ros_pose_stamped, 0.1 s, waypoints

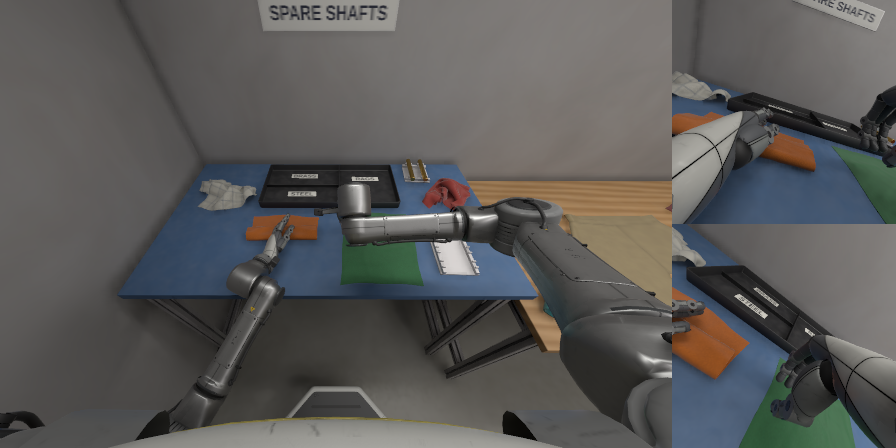R 627 -26 74, 0 0 -100, 100 -1 0, 26, tips 15 30 134, 25 72 135, 6 72 135, -11 72 132. L 600 121 13, 42 -72 -55, -91 -38 -20, 38, tips 30 -104 102, 29 -155 105, 5 -162 115, -20 -157 103. Base. Head 0 48. Camera 133 0 629, 67 0 -75, 0 -100 0
right_pose: {position: {x: 0.6273, y: -0.0262, z: 0.0737}, orientation: {x: -0.710, y: -0.704, z: 0.001, w: 0.001}}
right_gripper: {position: 0.0259}
right_thumb: {thumb_x: 0.0151, thumb_y: 0.0296, thumb_z: 0.1341}
right_index: {index_x: 0.0246, index_y: 0.0717, index_z: 0.1354}
right_middle: {middle_x: 0.0065, middle_y: 0.0718, middle_z: 0.1351}
right_ring: {ring_x: -0.0110, ring_y: 0.0723, ring_z: 0.1317}
left_pose: {position: {x: 0.5999, y: 0.1206, z: 0.0134}, orientation: {x: 0.706, y: -0.526, z: 0.437, w: 0.187}}
left_gripper: {position: 0.0379}
left_thumb: {thumb_x: 0.0303, thumb_y: -0.1043, thumb_z: 0.1015}
left_index: {index_x: 0.0291, index_y: -0.1548, index_z: 0.1048}
left_middle: {middle_x: 0.0047, middle_y: -0.1620, middle_z: 0.1149}
left_ring: {ring_x: -0.0200, ring_y: -0.1572, ring_z: 0.1032}
base: {forward: 0.0000, left: 0.0000, turn_left: 0.000}
head: {pan: 0.001, tilt: 0.838}

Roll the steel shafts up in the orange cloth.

right_pose: {position: {x: 0.6274, y: -0.0260, z: 0.0736}, orientation: {x: -0.710, y: -0.704, z: 0.001, w: 0.001}}
right_gripper: {position: 0.0263}
right_thumb: {thumb_x: 0.0154, thumb_y: 0.0297, thumb_z: 0.1341}
right_index: {index_x: 0.0251, index_y: 0.0730, index_z: 0.1360}
right_middle: {middle_x: 0.0066, middle_y: 0.0723, middle_z: 0.1350}
right_ring: {ring_x: -0.0110, ring_y: 0.0724, ring_z: 0.1317}
left_pose: {position: {x: 0.6056, y: 0.1200, z: 0.0113}, orientation: {x: 0.709, y: -0.524, z: 0.431, w: 0.192}}
left_gripper: {position: 0.0381}
left_thumb: {thumb_x: 0.0299, thumb_y: -0.1042, thumb_z: 0.1019}
left_index: {index_x: 0.0291, index_y: -0.1549, index_z: 0.1047}
left_middle: {middle_x: 0.0047, middle_y: -0.1655, middle_z: 0.1103}
left_ring: {ring_x: -0.0219, ring_y: -0.1542, ring_z: 0.1065}
base: {forward: -0.0005, left: 0.0004, turn_left: 0.001}
head: {pan: -0.002, tilt: 0.837}
